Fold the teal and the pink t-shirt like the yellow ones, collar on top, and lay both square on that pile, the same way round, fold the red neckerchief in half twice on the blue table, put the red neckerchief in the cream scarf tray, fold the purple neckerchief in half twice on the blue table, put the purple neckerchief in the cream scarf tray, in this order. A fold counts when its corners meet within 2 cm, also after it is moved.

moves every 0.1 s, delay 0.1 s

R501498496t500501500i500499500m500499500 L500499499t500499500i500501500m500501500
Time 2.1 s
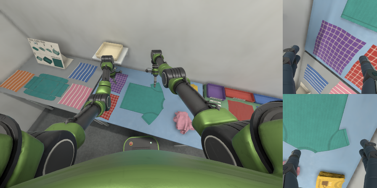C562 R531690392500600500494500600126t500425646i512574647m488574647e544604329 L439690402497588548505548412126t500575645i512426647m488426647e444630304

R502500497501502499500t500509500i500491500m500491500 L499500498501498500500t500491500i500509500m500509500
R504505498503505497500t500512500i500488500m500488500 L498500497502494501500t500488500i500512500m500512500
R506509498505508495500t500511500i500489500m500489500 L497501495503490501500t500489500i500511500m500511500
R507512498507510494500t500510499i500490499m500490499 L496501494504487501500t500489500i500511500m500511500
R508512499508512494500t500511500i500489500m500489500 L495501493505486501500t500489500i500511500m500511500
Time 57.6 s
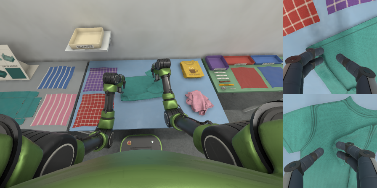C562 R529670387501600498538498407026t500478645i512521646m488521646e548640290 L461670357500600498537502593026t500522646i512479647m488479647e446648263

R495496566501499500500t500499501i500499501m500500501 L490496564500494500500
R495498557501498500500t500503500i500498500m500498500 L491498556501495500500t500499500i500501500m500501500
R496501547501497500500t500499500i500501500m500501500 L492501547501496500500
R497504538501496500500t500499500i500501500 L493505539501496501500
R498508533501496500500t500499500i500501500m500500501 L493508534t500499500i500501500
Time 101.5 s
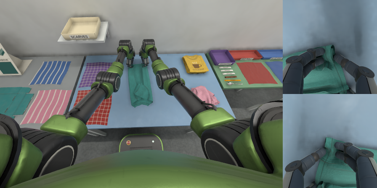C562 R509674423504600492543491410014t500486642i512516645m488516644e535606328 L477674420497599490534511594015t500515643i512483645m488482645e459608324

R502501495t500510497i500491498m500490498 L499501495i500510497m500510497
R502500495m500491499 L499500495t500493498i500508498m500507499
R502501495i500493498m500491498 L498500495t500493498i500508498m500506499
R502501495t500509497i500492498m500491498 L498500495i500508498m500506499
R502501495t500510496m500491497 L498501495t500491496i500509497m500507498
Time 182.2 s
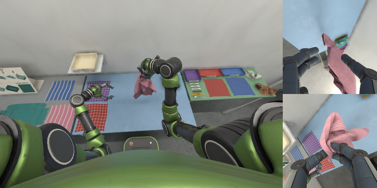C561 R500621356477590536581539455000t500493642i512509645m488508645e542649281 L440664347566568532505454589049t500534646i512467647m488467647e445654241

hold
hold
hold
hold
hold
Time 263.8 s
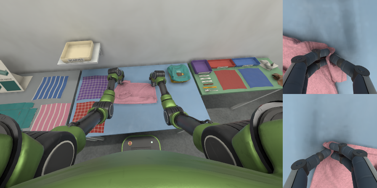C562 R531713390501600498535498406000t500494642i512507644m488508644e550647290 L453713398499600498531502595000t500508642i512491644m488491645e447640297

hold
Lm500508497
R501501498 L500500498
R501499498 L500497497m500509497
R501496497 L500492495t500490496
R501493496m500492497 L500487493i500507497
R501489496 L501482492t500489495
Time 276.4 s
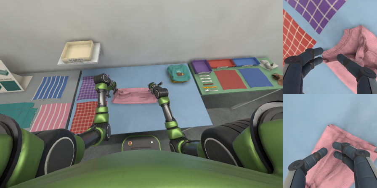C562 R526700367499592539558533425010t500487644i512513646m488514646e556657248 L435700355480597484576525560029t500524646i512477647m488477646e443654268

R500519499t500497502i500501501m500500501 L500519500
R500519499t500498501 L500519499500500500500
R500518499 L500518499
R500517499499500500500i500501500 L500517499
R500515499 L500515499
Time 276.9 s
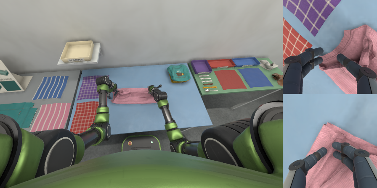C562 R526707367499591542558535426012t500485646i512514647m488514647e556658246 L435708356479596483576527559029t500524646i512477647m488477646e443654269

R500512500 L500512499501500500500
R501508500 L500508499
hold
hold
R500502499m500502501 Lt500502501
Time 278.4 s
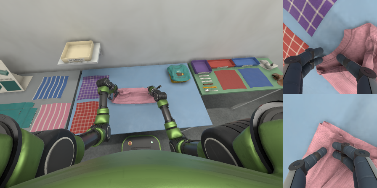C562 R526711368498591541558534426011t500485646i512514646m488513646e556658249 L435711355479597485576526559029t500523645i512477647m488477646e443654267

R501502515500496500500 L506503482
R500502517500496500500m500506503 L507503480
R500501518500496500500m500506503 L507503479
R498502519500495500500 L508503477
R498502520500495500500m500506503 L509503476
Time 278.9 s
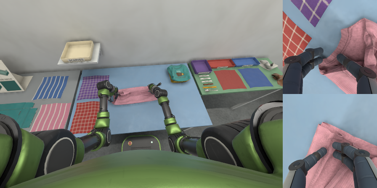C562 R526711374496591541562534429012t500485646i512514646m488513646e555657255 L437711349480597485576525560029t500524646i512477647m488477646e444656261

R497502521500495500500 L511503475t500504501
R496502522500494500500 L513503475499499500500
R494502522500494500500m500507502 L515503475
R493503523501494500500 L516503474
R491503523501494500500 L518503474
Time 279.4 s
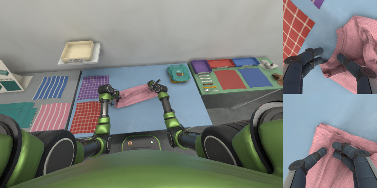C562 R525711383493591540567534434012t500485646i512514646m488514647e554656264 L441711341480597485575525561029t500524646i512477647m488477646e445657253

R490503522500493500500 L519503473
R488502522500493500500 L521503473
R487502522500493500500 L523503474499499501500
R486502522500493500500m500506503 L525503475
R485502521500493500500 L526503476t500505501
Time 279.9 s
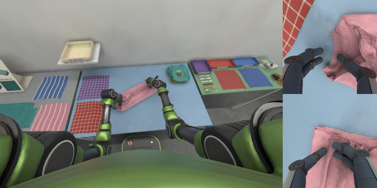C562 R521711391490591540572534440012t500485646i512514646m488514646e552653274 L449711332480597485575525561029t500524646i512477647m488477646e446658243

R483503520500493500500 L527503477
R482503518501493500500 L528503477
R481503517501493500500 L529503479499499500500
R480503515500493500500 L529503480
R479503514500493500500 L530503482
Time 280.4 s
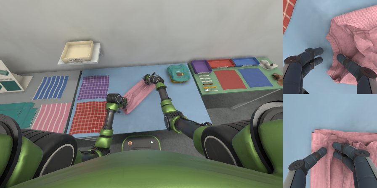C562 R515711399486591539577534447012t500485646i512514646m488514647e550650285 L459711323479597484574526562029t500524645i512477647m488477646e445657236

R479503513500493500500 L530503483
R479503511500493500500 L530503485
R479503509500493500500 L530503486
R479503508500493500500 L530503488499499500500t500506502
R479503506500494500500 L530503490
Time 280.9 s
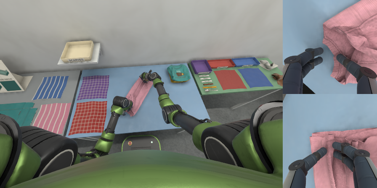C562 R507711405483591537582534454012t500485646i512514646m488514647e547645294 L470711318480597484574526562029t500523645i512477647m488477646e443657233

R479503505500494500500 L529503491t500507502
R480503503500495500500m500505502 L527503493
R481503502500495500500 L526503493
R482503501500495500500 L524503495
R483503500500495501500 L523503495t500508502
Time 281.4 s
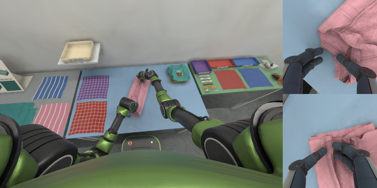C562 R500711407481591536585534460012t500485646i512514646m488514647e544641300 L481711315480597484573526563028t500523645i512477647m488477646e442657235

R484503500500495501500 L522503496
R485503499500496501500 L520503497499499500500
R486503499500496500500 L518503498t500509502
R488503498 L516503498
R489503498500497500500 L514503499
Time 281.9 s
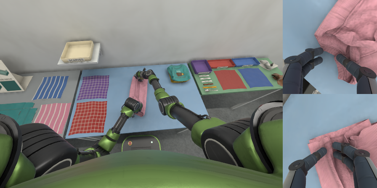C562 R494711408478591535587534465012t500485646i512514646m488514647e542637303 L489711314480597484573526563028t500523645i512477647m488477646e443657238

L510503498
Lt500509502
hold
hold
L501504499
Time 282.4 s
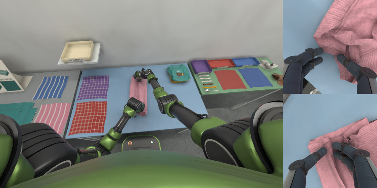C562 R491711408477591534588534468012t500485646i512514646m488514647e541636305 L493711314480597484573526564029t500524645i512477647m488477646e444657240

Lt500509502
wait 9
Lt500510503
hold
hold
hold
hold
hold
hold
Lt500511502
hold
hold
hold
hold
hold
hold
hold
hold
Lt500512501
hold
hold
hold
Lt500510502
hold
Lt500509503
hold
R500502498 L500503499
R500499498m500505502 L499500498
R500495498 L499496497t500509502
R500491498 L499491497t500508502
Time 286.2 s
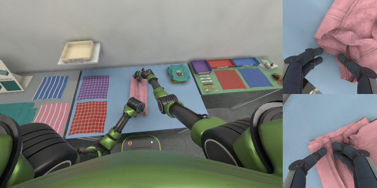C562 R491711408477591534588534467012t500485646i512514646m488514647e541636305 L493711314480597483573526563032t500526646i512477647m488477646e444657240

R500486498501499500500 L500487497
R500483498m500502500 L500483497t500502501
R500482498m500497499 L500481497t500494499
R500482498m500496498 L499480498t500492498
R500482499i500501500 L498480499
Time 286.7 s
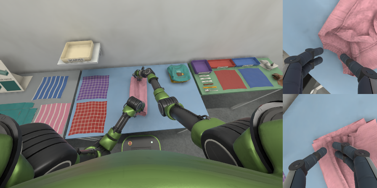C562 R491706407477591534589534468014t500485646i512514646m488517648e541638301 L492705312480596483573526563036t500530647i512477647m488477646e444657239

R500482499499501500500 L497481500t500496499
R502483499499503500500t500498500i500502500m500501500 L496481501501499499500t500498499
R505484497497506499500 L494481507502498498500
R510484494496509498500t500497500i500503500m500503500 L490480515504497497500
R516483491495513497500 L485480527505496496500
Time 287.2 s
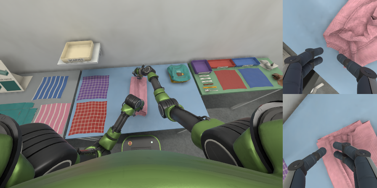C562 R492699406479592534587533465015t500483646i512515647m488516647e542640299 L491698314481597484572525564030t500524645i512477647m488477646e444657239

R522483489494515496500t500497500i500504500m500503500 L481480537506494495500
R527484487493518495500 L478480548507493494500
R531484486492519495500t500496500i500504500m500503500 L476481556508493494500
R533486485492520495500m500503500 L475483562509492493500
R533488486492520495500t500496500i500503500m500504500 L474485565509492493500
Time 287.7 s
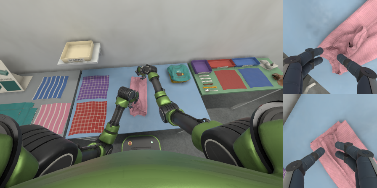C562 R501693402490595529579525444024t500479646i512520647m488519647e543644294 L484691330490599491568514572030t500524645i512477647m488477646e447657244

R531491489492520496500 L476488565509492494500
R527493492492519496500 L478490563509492495500
R523495495493517497500i500501500 L482494559508493496500
R518497498495514498500 L485497555508494496500
R515498499496511499500 L488500552507495497500
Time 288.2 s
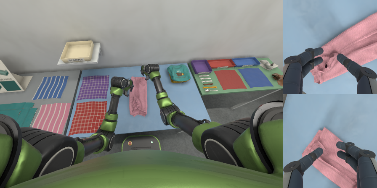C562 R512690398501598519564514424030t500476646i512522647m488523647e545646290 L476687355498600501561500579030t500524645i512477647m488477646e449656258

R514500500497509500500 L489501550507495498500
R513500500498507500500 L491502548506495499500
R512501501499505501500 L491503547505496500500
R510501501500504501500 L492504545505496501500
R509502501500503501500 L493505544504497501500
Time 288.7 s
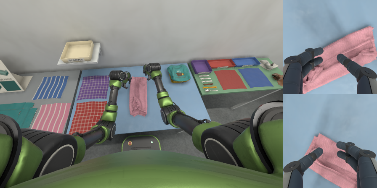C562 R518690399503599516555512417030t500476646i512523647m488523647e545645291 L472688375500600508556493583030t500524645i512477647m488477646e450653271

R508502501500503501500 L494506541504497501500
R507502501500503501500 L494506539504497500500
R506503501500503501500 L495507536504497500500
R504503501500503501500 L495507533
R503503501 L497507530503498500500
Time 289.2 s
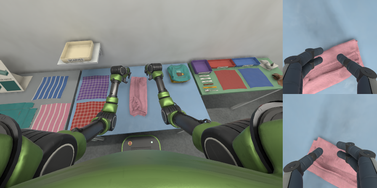C562 R520692399502599516551512415030t500476646i512523647m488523647e546646291 L469690391499599513552489584030t500524645i512477647m488477646e451648282

R503502501500502501500 L497507526503498500500
L498505518
hold
R500500499
hold
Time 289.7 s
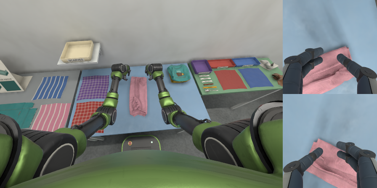C562 R521693400501599515549513414030t500476646i512523647m488523647e547646291 L468693399499599515551487585030t500524645i512477647m488477646e451644289

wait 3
L501499499
R500498499e500505502 Le500505503
Re500510503 Le500510503
Re499516503 L500498499e500515504
Re499519504 Le500518504
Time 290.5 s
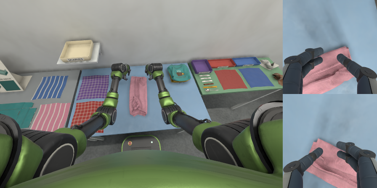C562 R517689400501599516551513415030t500476646i512523647m488523647e545643292 L465689399499599515549487586030t500524645i512477647m488477646e449642289

Re499521505 Le500521505
Re499523506 Le500523506
Re499524506 Le501524506
Re499523507 L500499499e501523507
Re499522507 Le501521507
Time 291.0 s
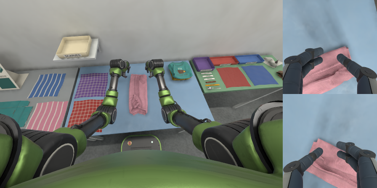C562 R518681398501599516550513414030t500476646i512523647m488523647e544643290 L466681397499599516550487586030t500524645i512477647m488477646e449642288

Re499519507 Le501519507
R501500499e499516506 L500500499e501515506
Re499512505 Le501511505
hold
hold
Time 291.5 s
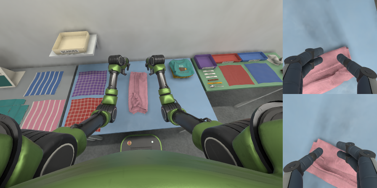C562 R517672398501599515549513414030t500476646i512523647m488523647e541642292 L464672399499599516551487585030t500524645i512477647m488477646e446641292

hold
hold
R496502503498501500500t500501500i500499500m500499500 L504502504498499500500i500501500
R492505508497501500500 L509505509497498501500t500496499i500504499m500503499
R488507513494502499500 L514507515494497501500t500501500i500501500m500501500
R486510516493502499500 L517510518493496501500t500496499i500503499m500503499
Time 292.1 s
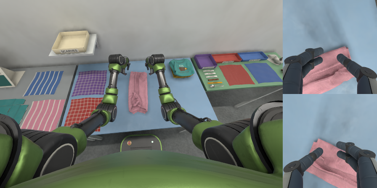C562 R516671399501599514548512413029t500476646i512522647m488522647e541641294 L465672400499599514551488585029t500524645i512478647m488478646e447640293

R484512517491503499500 L518511520491495501500t500501501i500499501m500499501
R483513518490503499500 L519513520490495501500i500499500
R484514517490503499500 L519514520490494501500
R486515516490503498500 L517515518490494501500i500499500
R488516513490502498500 L514516515490494501500
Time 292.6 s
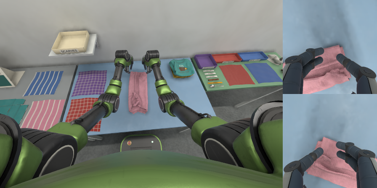C562 R511676406503600502545500411028t500477646i512522647m488522647e536632305 L472677407497600502546500589028t500523646i512479646m488478647e452630305

R491516510491502499500 L511516511491495501500
R494517505494502499500 L507516506
R497517501496501500500 L503516502496498500500
R499517499498501500500 L501516500
R499516499 L500516499
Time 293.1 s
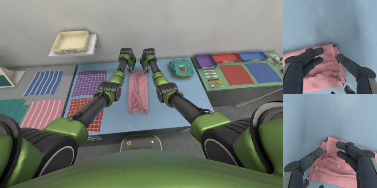C562 R507683409505599491542490410028t500477646i512522647m488522647e533622314 L476683411495599491540511591028t500523646i512478647m488478647e455617315

R500516499 L500515498
R500514499501500500500 L500515498501500500500
R500512499 L500512498
R500510498 L500510498
R500507498 L500506498
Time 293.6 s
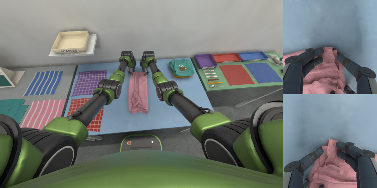C562 R507690410505599490542489410028t500477646i512522647m488522647e533620316 L476690411496599490540511591028t500523646i512478647m488478647e456615317

Rt500499500
hold
Lm500501499
Rt500498501
hold
Rt500497501
Lt500502501
Rt500498501m500499500 Lt500501500m500499500
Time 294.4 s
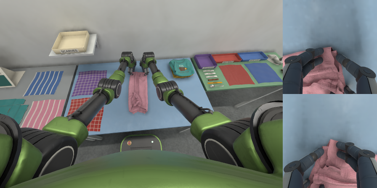C562 R507690411504600492542491410027t500478645i512522647m488522647e533620317 L477691412496600491540510591026t500522645i512478647m488478646e456614318

R501504496t500505499i500495499m500495499 L499503496t500495498i500505498m500504499
Rt500511496i500490497m500490497 Lt500488496i500510497m500509498
R502503495t500518493i500485495m500485495 L498502495t500482493i500515495m500514496
R502502495t500515494i500487495m500486495 L498501495t500485494m500512496
R502500495i500491497 L498500495t500489496i500510497m500511497
R502499495t500506499i500494499m500493499 L499499495
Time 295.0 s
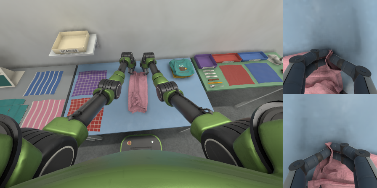C562 R507691410504599491542490410000t500493639i512509643m488510643e533621316 L476691411496599490540510591001t500507640i512489643m488488643e455615317

R502499495 L499499495i500507498
Rt500507498i500494498m500493498 L499499495t500493498i500508498m500507498
R502500496t500509497i500492497m500491497 L498500495m500507498
R502500496 L498500495t500492497i500508497m500508498
R502500496 Lt500491497i500509497
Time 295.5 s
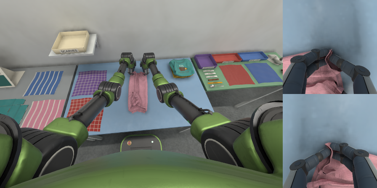C562 R508691408504599491542490410000t500493641i512509644m488509644e533622314 L476691410496599490540510591000t500507641i512490644m488490644e455618315

R502500496t500509496i500491497 L498500496
R502500496t500510496m500490497 L498500495t500490496m500508497
R502501496 Li500510496m500509496
R502501496m500490496 L499501495t500490495
R501501495t500511495i500490496m500490496 L499501496
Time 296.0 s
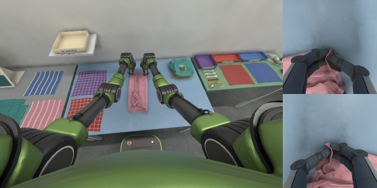C562 R508691408504599491542490410000t500493642i512508644m488509645e534624313 L475691409496599491540510591000t500507642i512490645m488490644e455619314

R501501496 L499501496m500509497
hold
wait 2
Li500511496
R501500498 L499500498
R501497497501500500500 L499497497
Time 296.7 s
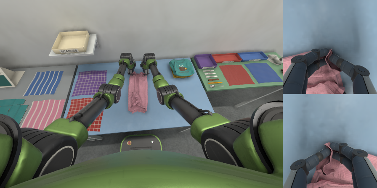C562 R508691407504599491542490410000t500493642i512508645m488509645e534625312 L475691409496599491540510591000t500507642i512490645m488491644e454620313

R501494495 L499494495501501500500t500489495m500509496
R500489494502500501500m500489496 L499489494502501499500
R500484493503500501500 L500484492503502499500
R499480492503500502500 L500480492504502498500
R500479491504500502500t500512495 L500479491504502499500
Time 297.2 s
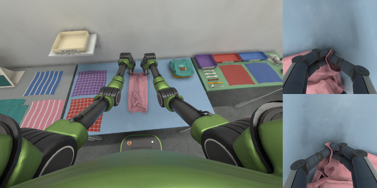C562 R508688405504600493542492410000t500492642i512508645m488509645e535627309 L475688407497600492541508591000t500507642i512491645m488491645e454624310

R500479491503500502500 L500479491504501498500
R500480492503500501500 L500480492503501499500
R500483493503500501500i500490496 L500483492502501499500
R500486494t500512494m500488495 L500485494502501499500
R500491495 L500490495
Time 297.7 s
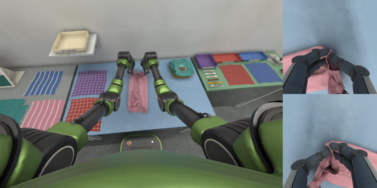C562 R508680403502600497542497409000t500493643i512508645m488509645e536632305 L475680404498600497543503590000t500507642i512491645m488491645e453630305

Ri500489495
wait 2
Rt500513494
hold
R500498498 L500498498
R500492495502499500500 L500493495501501500500
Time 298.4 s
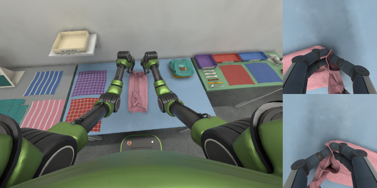C562 R508679402501600498542498409000t500493643i512508645m488509646e536633304 L475679404499600498543502590000t500507642i512491645m488491645e452631304

R499486491503499500500 L500486491503502500500
R499481486504499500500 L500481487504502500500
R499478483504499500500 L500477483504503500500
R499475482504499500500 L500475481505503500500
R500475480505499500500 L500475479505503500500
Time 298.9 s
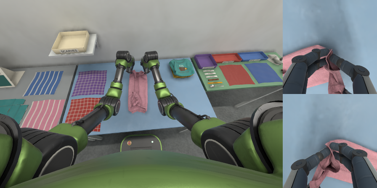C562 R508673398501600502543501410000t500493643i512508645m488509646e536636300 L475673400499600502545499589000t500507642i512491645m488491645e452634300

R500475479505499500500 L500475478505503500500
R500476477505499500500 L500476477505503500500
R499476476505498500500 L499476475505503500500
R499477475505498500500 L499477474505502500500
R499479475505497499500 L499479473505502501500
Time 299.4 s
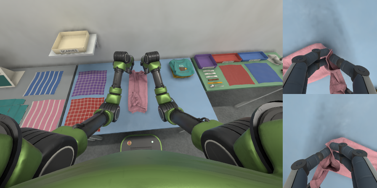C562 R507664391501600509545508411000t500493643i512508645m488509646e537641293 L475664392500600509549492587000t500507642i512491645m488491645e451640293

R499480475505497499500 L500480473505502501500
R500482475505497499500 L500482474505502501500
R500483476505498500500 L500484475505502500500
R500486476505498500500 L500486476504501500500
R499488479504498500500 L500488478504501500500
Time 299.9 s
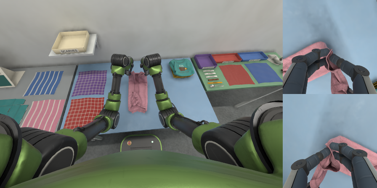C562 R507657382501599516548513413000t500493643i512508645m488509646e538645286 L475657383499599516551486585000t500507642i512491645m488491645e450645285

R499492485 L500492484
R500495491
L500498496
hold
hold
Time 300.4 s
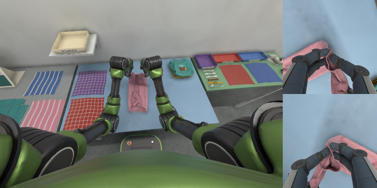C562 R507654377501598519550516415000t500493643i512508645m488509646e538647282 L475654378499598519552484584000t500507642i512491645m488491645e449647280

hold
B499500500
B491501500
B476502500
B460502500
B449503501
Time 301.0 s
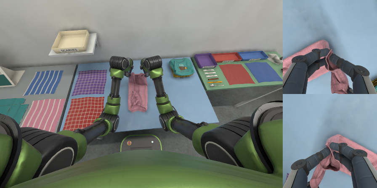C562 R507655375501598518550515414000t500493643i512508645m488509646e538647278 L474655376499598518552485584000t500507642i512491645m488491645e449647277

B444503501
B447504501
B457503500
B473502500
hold
